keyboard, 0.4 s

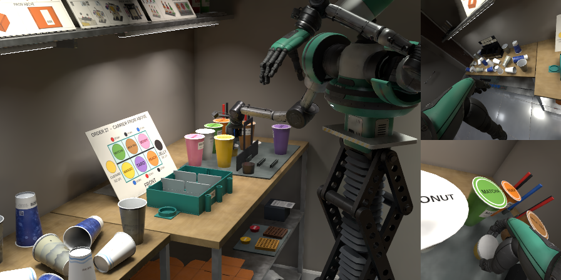R 94 694 2471, 0 100 1, -9 -1 100, 56, tips 15 10 125, 24 80 126, 6 82 125, -10 42 58, -21 41 53. L 196 224 1477, 0 100 0, 93 0 37, 96, tips 15 12 123, 21 -106 124, 4 -106 125, -13 -107 122, -28 -104 102. Base. Camera 754, 0 26 97, 100 1 0

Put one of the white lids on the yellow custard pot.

R> r2 x1 thumb 1 -7 0 index 0 4 1 middle 0 6 1 ring 1 -1 1 little 0 -1 1
